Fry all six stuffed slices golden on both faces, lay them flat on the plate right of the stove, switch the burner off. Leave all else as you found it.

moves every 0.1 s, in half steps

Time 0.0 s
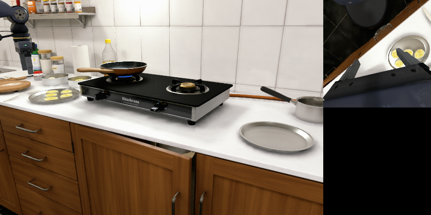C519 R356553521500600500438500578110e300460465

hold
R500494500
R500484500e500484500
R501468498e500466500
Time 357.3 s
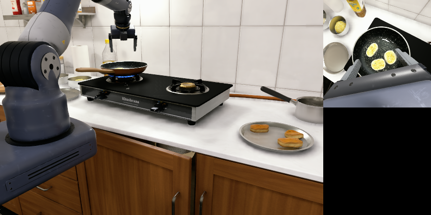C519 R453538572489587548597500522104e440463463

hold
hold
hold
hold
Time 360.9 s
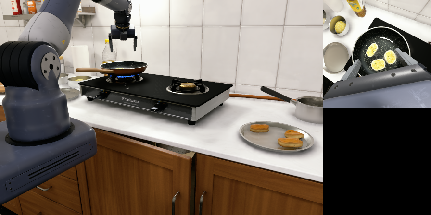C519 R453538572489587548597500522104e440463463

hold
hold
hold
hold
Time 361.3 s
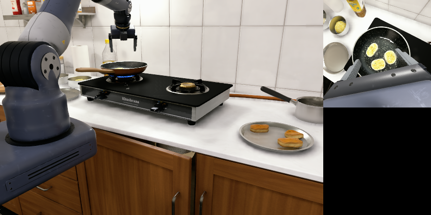C519 R453538572489587548597500522104e440463463

hold
hold
hold
hold
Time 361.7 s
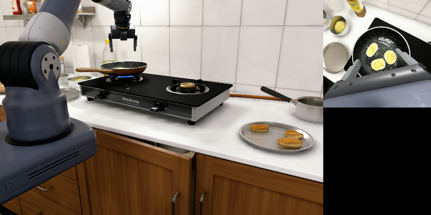C519 R453538572489587548597500522104e440463463

hold
hold
hold
hold
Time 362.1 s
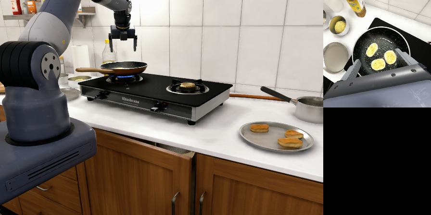C519 R453538572489587548597500522104e440463463

hold
hold
hold
hold
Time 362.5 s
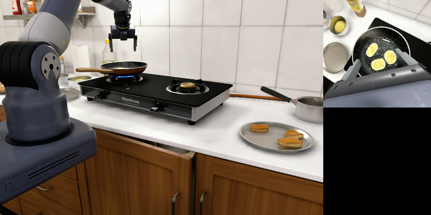C519 R453538572489587548597500522104e440463463

hold
hold
hold
hold
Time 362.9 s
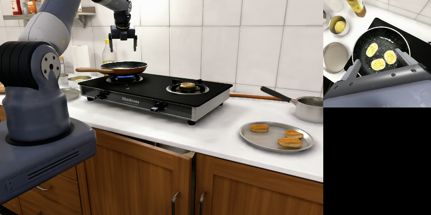C519 R453538572489587548597500522104e440463463

hold
hold
hold
hold
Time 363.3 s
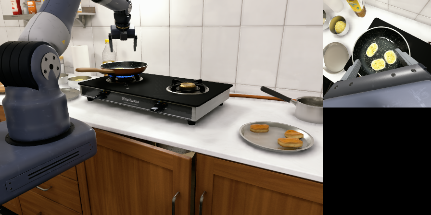C519 R453538572489587548597500522104e440463463

hold
hold
hold
hold
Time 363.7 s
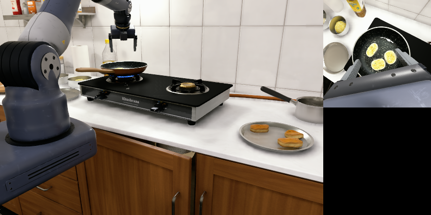C519 R453538572489587548597500522104e440463463

hold
hold
hold
hold
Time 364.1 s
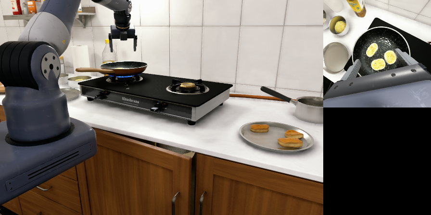C519 R453538572489587548597500522104e440463463

hold
hold
hold
hold
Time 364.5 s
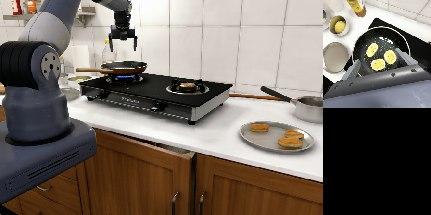C519 R453538572489587548597500522104e440463463

hold
hold
hold
hold
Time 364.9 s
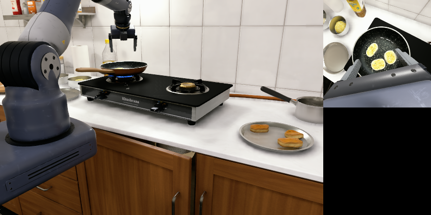C519 R453538572489587548597500522104e440463463

hold
hold
hold
hold
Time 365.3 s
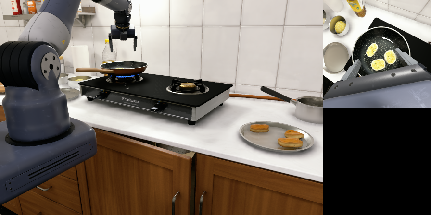C519 R453538572489587548597500522104e440463463

hold
hold
hold
hold
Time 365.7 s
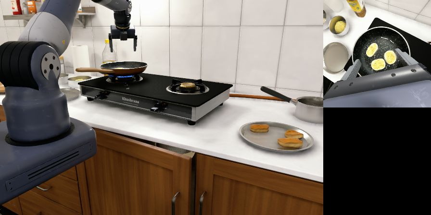C519 R453538572489587548597500522104e440463463

hold
hold
hold
hold
